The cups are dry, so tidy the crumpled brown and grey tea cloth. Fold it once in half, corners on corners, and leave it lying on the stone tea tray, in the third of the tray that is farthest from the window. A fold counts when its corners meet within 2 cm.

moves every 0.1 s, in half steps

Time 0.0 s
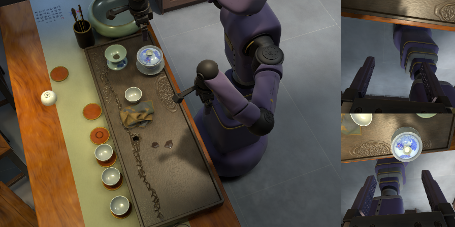C561 R474758476500600500466500594068e496735522 L526774411500600500466500594068e568751383

R503500504500500500460 L501498503500500500460
R505502503499496502460 L497502505499500502460
R510506503496492503462 L492508511498502504460
R518510505494486503500e502502522 L480518521499502506460e484496505
R526516507490476506500e506498535 L464528528497504510500e478492506
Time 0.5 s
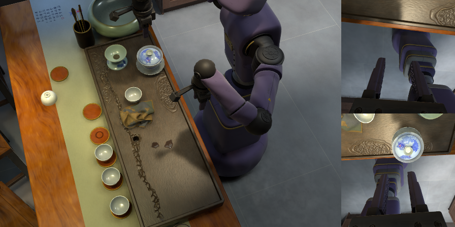C561 R476760476497600497457502590026e496736525 L522777414497600499467500594030e566751383

R530520507489470508500e508502541 L457534533496504512500e467500511
R533522506489468508500e506510540 L454538539498504512500e462506511
R533524506486468508500 L451540540497506514500e457514516
R533524506486468508500 L452540538497506514500
R533522506487468507500 L452538538497504514500
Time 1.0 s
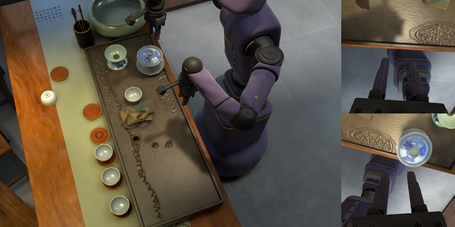C561 R485767478492598483432507573026e498739537 L509788424486599496471500596026e556753387

R534522505487466507500 L452538538496504516500
R534524505486466508500 L452540538496506516500
R533524506486468508500 L452540538497506514500
R533524506489468508500 L450540537497504514500
R534522505489466508500 L450540537497504514500
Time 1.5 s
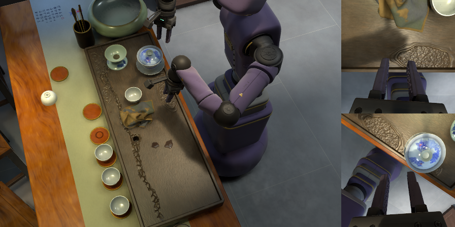C561 R494774479492595469412507547026e501745547 L494800434473596493476500597026e544759394

R534522505487468507500 L453540536497504514500
R532522504489470508500 L455542533497506514500
R526516503492476507500 L460544524499504511500
R517510502494484503500 L467546514500502509500
R509504500496492503500 L478540506
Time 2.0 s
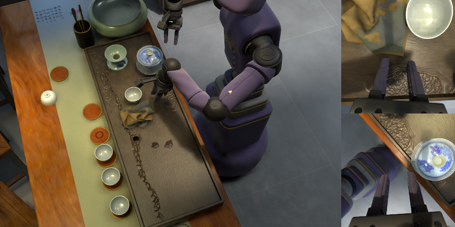C561 R500779481494591459403505525026e505750554 L483812441464593492479500598026e537766402

L488528501
L494516499
hold
L503500499
hold
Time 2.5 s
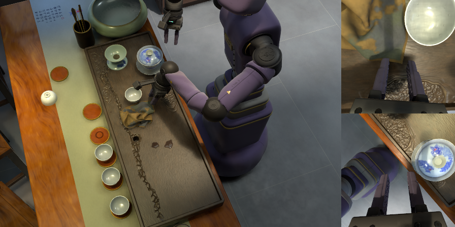C561 R500779481494591459403505525026e505750554 L481816441464593492479500598026e537768403

hold
hold
hold
R505498498 L505496498
hold
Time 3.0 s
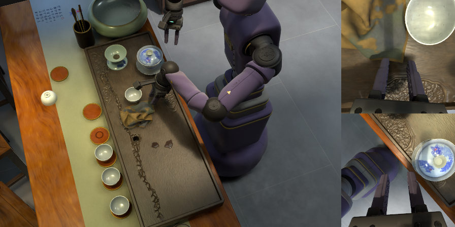C561 R500779480494591459403505525026e505750554 L481815440463593492479500598026e537768403

hold
hold
L500502500
L498504499
L497506496
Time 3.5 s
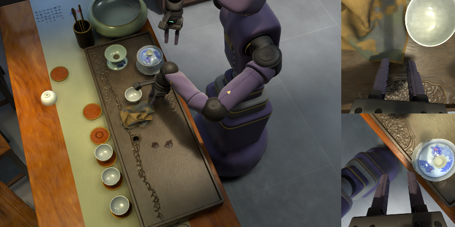C561 R500779480494591459403505525026e505750554 L481816440464593492479500598026e537769403

L497508496
L496508498
L496506498
L497506496
L499508497
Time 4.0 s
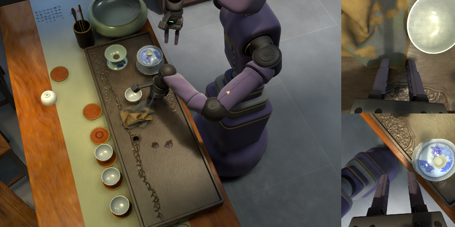C561 R500779480494591459403505525026e505750554 L479819440464593492479500598026e536770404

L502508501
L502508501
L503510499
L503498499
hold
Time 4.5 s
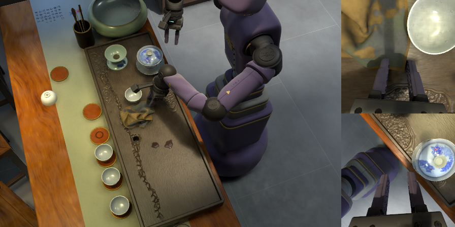C561 R500779480494591459403505525026e505750554 L479819440463593492479500598026e536770404

hold
hold
hold
hold
L503502499
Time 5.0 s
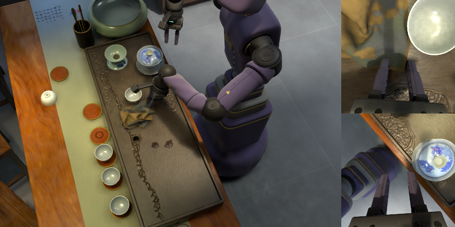C561 R500779480494591459403505525026e505750554 L479819440463593492479500598026e536770404

L503502499500500500490
L504502500500500500490
L503502499500500500490
L503502499500500500492
L502502501500500500492
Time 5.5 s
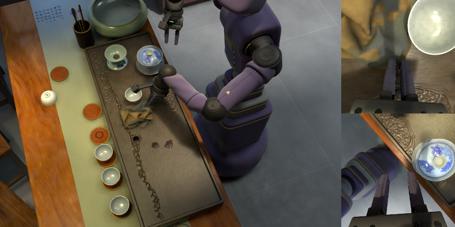C561 R500779480494591459403505525026e505750554 L479819440463593492479500598005e536770404

hold
L503502499500500500495
hold
L503500499
L508488493
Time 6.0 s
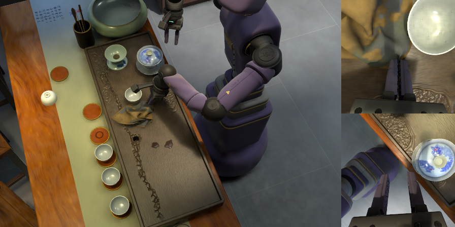C561 R500779480494591459403505525026e505750554 L479819439464593492479501598002e536770404

L514472483
L519454474
R505500496 L523440469
R509508484497498501500 L525432461503502499500
R514518469 L525428454
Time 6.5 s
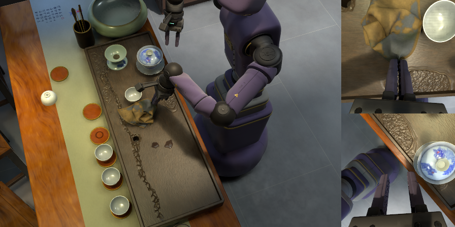C561 R501780479494591458403505524026e505750553 L484806432463593493480499598002e542764397

R521528452495498502500 L525422450504502500500
R526534439492496502500 L525418445506502501500
R529538434492494502500 L524416443507504499500
R531540435491494504500 L524414443507504499500e537460477
R530540437489494503500 L524414443506502501500
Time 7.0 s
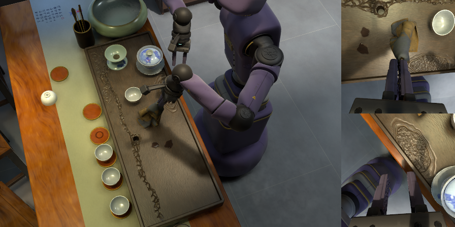C561 R508791461494587451402504519026e497756539 L491781416463593500483493598002e554754388

R527538437490494501500 L524416447504502500500
R523532449492496502500 L521432457504504500500
R518522462 L515450467504502500500
R510510481497500501500 L509472484
L504490497
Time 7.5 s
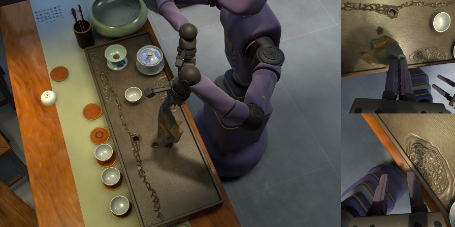C561 R512798450495585447401504517026e494762526 L495768406463593504484489598002e560748385

hold
R501500503 L501498503
hold
hold
hold
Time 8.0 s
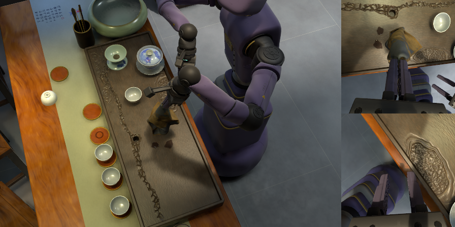C561 R512798450495585447401504517026e494762527 L495768406463593504484490598002e560748385

hold
hold
hold
hold
hold
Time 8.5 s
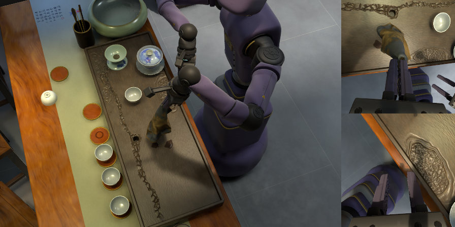C561 R512798450495585447401504517026e494762527 L495768406463593504484490598002e560748385

hold
hold
hold
hold
hold
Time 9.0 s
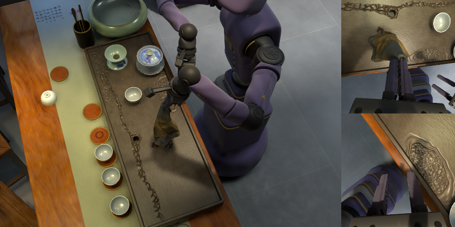C561 R512798450495585447401504517026e494762527 L495768406463593504484490598002e560748385

hold
hold
hold
hold
hold
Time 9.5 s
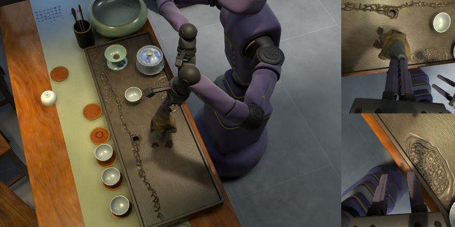C561 R512798450495585447401504517026e494762527 L495768406463593504484490598002e560748385

hold
hold
hold
hold
hold
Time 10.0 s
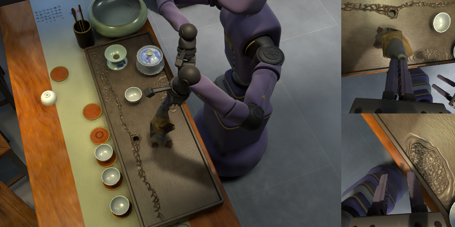C561 R512798450495585447401504517026e494762527 L495768406463593504484490598002e560748385

hold
hold
hold
hold
hold
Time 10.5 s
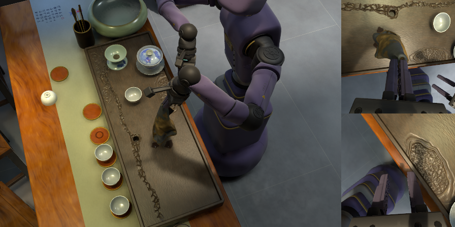C561 R512798450495585447401504517026e494762527 L495768406463593504484490598002e560748385

hold
hold
hold
hold
hold
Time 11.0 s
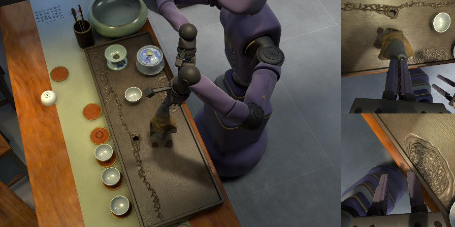C561 R512798450495585447401504517026e494762527 L495768406463593504484490598002e560748385

hold
hold
hold
hold
hold
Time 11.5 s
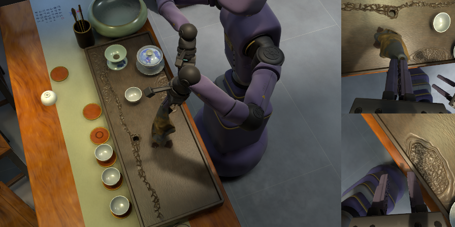C561 R512798450495585447401504517026e494762527 L495768406463593504484490598002e560748385

hold
hold
hold
hold
hold
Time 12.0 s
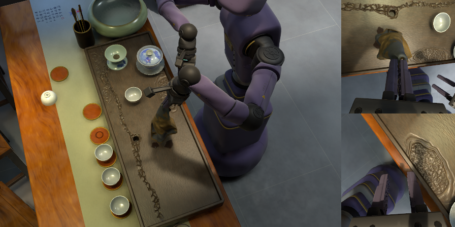C561 R512798450495585447401504517026e494762527 L495768406463593504484490598002e560748385

hold
hold
hold
hold
hold
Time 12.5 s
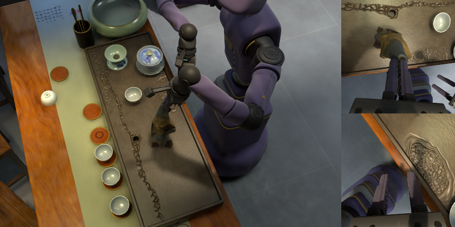C561 R512798450495585447401504517026e494762527 L495768406463593504484490598002e560748385

hold
hold
hold
hold
hold
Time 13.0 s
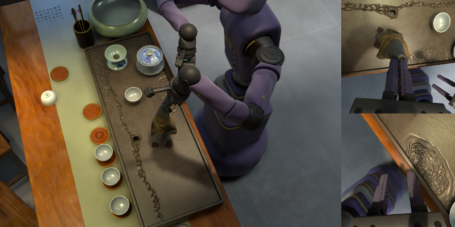C561 R512798450495585447401504517026e494762527 L495768406463593504484490598002e560748385

hold
hold
hold
hold
hold
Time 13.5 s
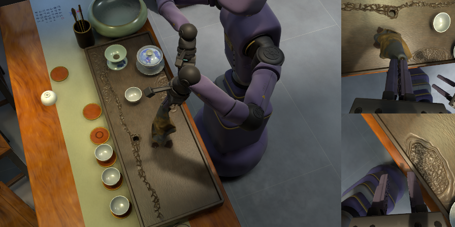C561 R512798450495585447401504517026e494762527 L495768406463593504484490598002e560748385

hold
hold
hold
hold
hold
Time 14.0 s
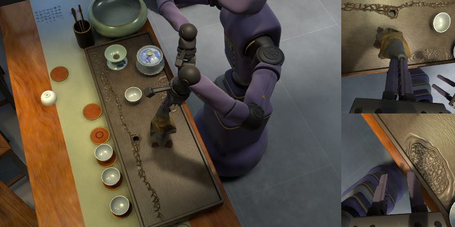C561 R512798450495585447401504517026e494762527 L495768406463593504484490598002e560748385

hold
hold
hold
hold
hold
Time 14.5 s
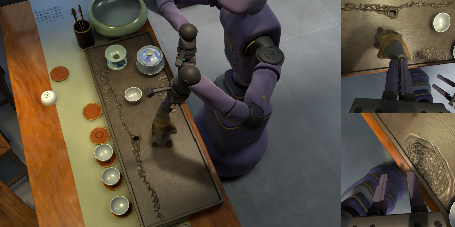C561 R512798450495585447401504517026e494762527 L495768406463593504484490598002e560748385

hold
hold
hold
hold
hold
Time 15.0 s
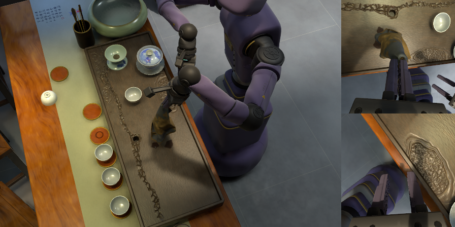C561 R512798450495585447401504517026e494762527 L495768406463593504484490598002e560748385

hold
hold
hold
hold
hold
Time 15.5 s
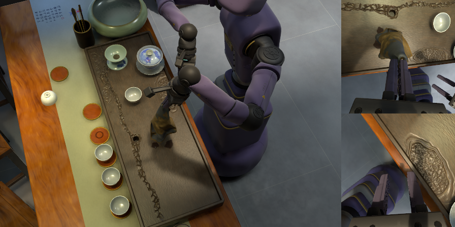C561 R512798450495585447401504517026e494762527 L495768406463593504484490598002e560748385

hold
hold
hold
hold
hold
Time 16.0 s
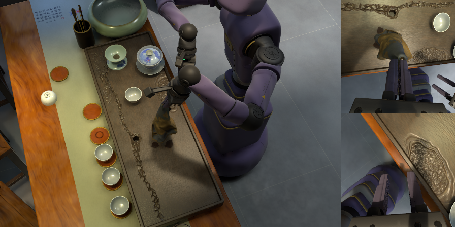C561 R512798450495585447401504517026e494762527 L495768406463593504484490598002e560748385

hold
hold
hold
hold
hold
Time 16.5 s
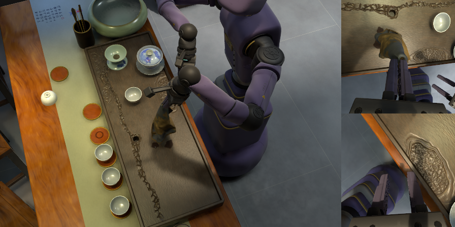C561 R512798450495585447401504517026e494762527 L495768406463593504484490598002e560748385

hold
hold
hold
hold
hold
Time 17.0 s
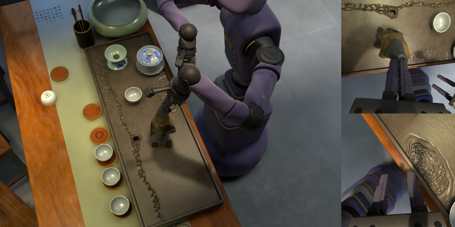C561 R512798450495585447401504517026e494762527 L495768406463593504484490598002e560748385

hold
hold
hold
L500514500497506501500
L500534496495512502500
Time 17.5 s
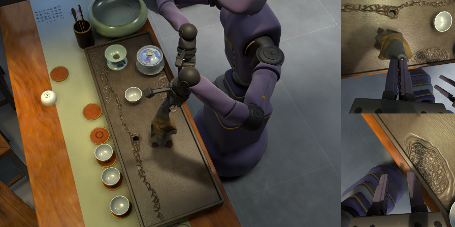C561 R512798450495585447401504517026e494762527 L495770406462593504488491599002e560749385

L500554491491518504500
L499568486488522505500
L503568481488524505500
L508562477488526505500
L516548470485528506500
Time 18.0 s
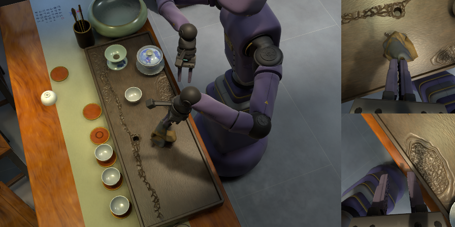C561 R512798450495585447401504517026e494762527 L495788400459591503511501599002e567757383

L524540463485528506500
L528536461485528506500
L528536461484528505500
L528536461484528505500
L528536461485528506500
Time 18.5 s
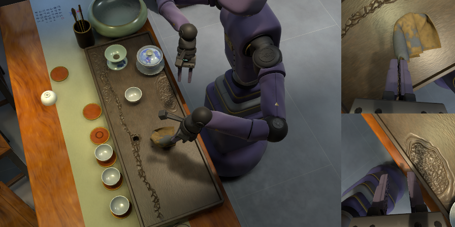C561 R512798450495585447401504517026e494762527 L503799389455589502537517591002e579759381

L526534460485528506500
L525534461485528506500
L523528469486522504500
L518518480490516501500
L509508491
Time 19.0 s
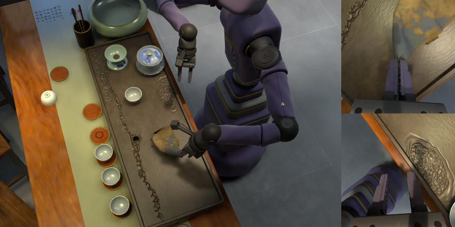C561 R512798450495585447401504517026e494762527 L508807380452588503554527579002e587759382

L503502499499502502500
hold
hold
hold
hold
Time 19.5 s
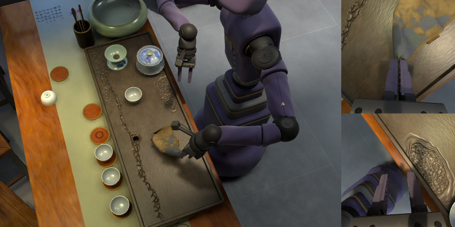C561 R512798450495585447401504517026e494762527 L508807380451587503554528579002e588759382

L500496504
L499496506
hold
hold
hold
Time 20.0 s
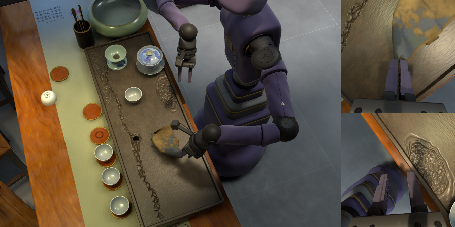C561 R512798450495585447401504517026e494762527 L508807380451587503554528579002e587759382

hold
hold
hold
R497504489499496502500
R490508472499492502500
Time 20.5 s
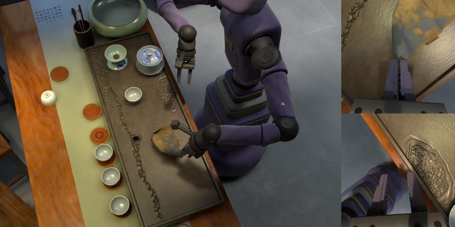C561 R512798449495585447401504515026e494763526 L508807380451587503554528579002e587759382

R482516449499486502500e496502457
R476522430499482502500
R475526420498482504500
R473526419498480504500
R471526419498480504500 L503498504
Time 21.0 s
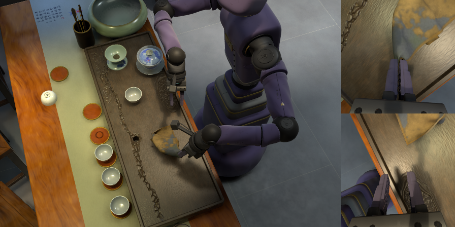C561 R504806427503585447400502497026e494765510 L508807380451587502554528579002e587759382

R473526419498480504500
R476526428498482504500
R478526440496486503500
R486526463496490503500
R493526487
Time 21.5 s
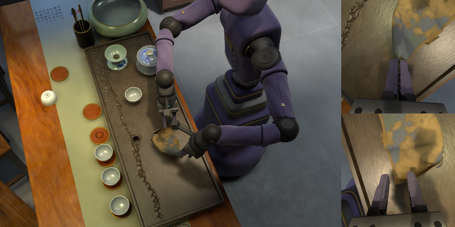C561 R499814410509584447401500483026e500769492 L508807380451587503554528579002e588759382

R497526501
R499524506499500502500
R502518505
R502510505
R502504505
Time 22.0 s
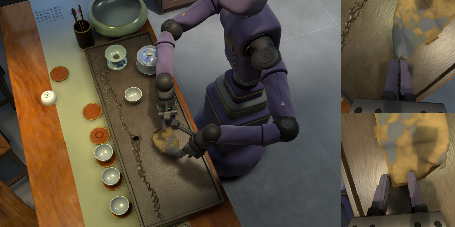C561 R498819411509584446401499483027e502772492 L508807380451587503554528579002e588759382

hold
R503504504501500498497
R503504504501500498490
R503504504500500500490
R503504504500500500508
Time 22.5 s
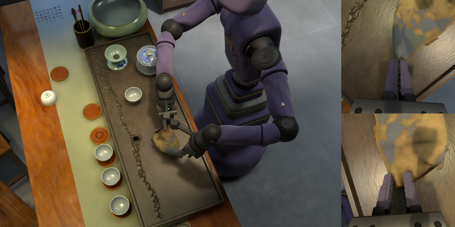C561 R498819411509584446402499483017e502773492 L508807380451587503554528579002e587759382

hold
hold
hold
hold
hold
